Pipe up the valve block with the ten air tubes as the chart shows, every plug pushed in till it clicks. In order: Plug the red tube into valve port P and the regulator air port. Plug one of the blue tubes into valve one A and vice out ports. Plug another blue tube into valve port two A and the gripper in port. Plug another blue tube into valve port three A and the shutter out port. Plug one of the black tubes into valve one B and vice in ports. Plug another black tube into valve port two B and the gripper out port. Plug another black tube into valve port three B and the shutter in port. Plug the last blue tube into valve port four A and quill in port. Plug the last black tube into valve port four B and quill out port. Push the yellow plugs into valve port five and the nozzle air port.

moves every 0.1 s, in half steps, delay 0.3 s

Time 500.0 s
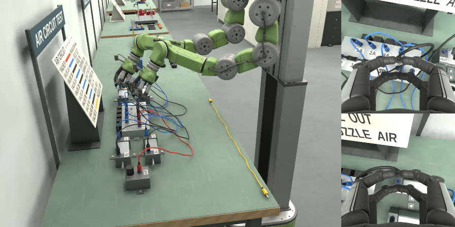C526 R426649646445582483471500596007t519489631i518512631m482504632r482494632e536607671 L452651612445582483471500596008t519513630i518489630m482495629r482505629e557613594

L504498501
R508506501 L516498503
R514516503 L531500506
R519526506 L551502509
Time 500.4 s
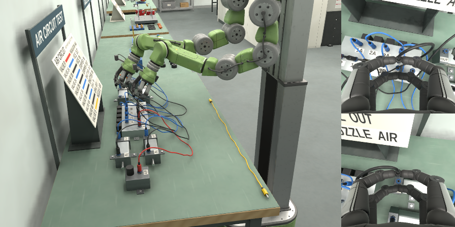C526 R426649646445582483470500596007t519489631i518512631m482504632r482494632e536607671 L452651611445582483471500596008t519513630i518489630m482495629r482505629e557613594

R519530506 L567500514
R512530502 L572504517t499491495i500515490m500512492r500488492
R504524501 L570504517t499489493i500518488m500515490r500485489
R502522498 L566510516t500487492i500521486m500517488r500483487
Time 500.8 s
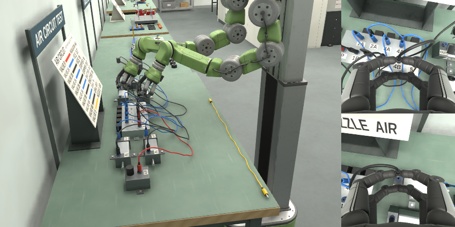C526 R429654647445582483471500596007t519489631i518512631m482504632r482494632e538609672 L459651613445582483471500596008t519513630i518489630m482495629r482505629e562615593

R502520498 L561518513t500486491i500523484m500519486r500480485
R502516498 L551526511t500484489i500525481m500522483r500478483
R502512500 L539534509i500524482m500521484r500479484
Rt500510494i500484491m500482487r500518488 L520534504t500486491i500522484m500519486r500481486
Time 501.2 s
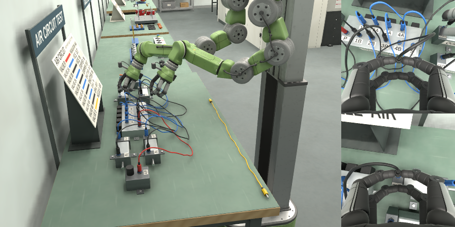C526 R429659647445582483471500596007t519489631i518512631m482504632r482494632e540611672 L474653617445582483471500596007t519512630i518489630m482495629r482505629e573617590

Rt500512493i500481489m500479485r500521486 L500526500t500490494i500517489m500514491r500486491
Rt499514491i500479486m500477482r500523483 L475508493t500492495i500514491m500511493r500489493
Rt499515489i500477484m500475479r500525480 L454488487
Rt500517488i500474482m500473477r500527478 L444476486t500491495i500516490m500512492r500488492
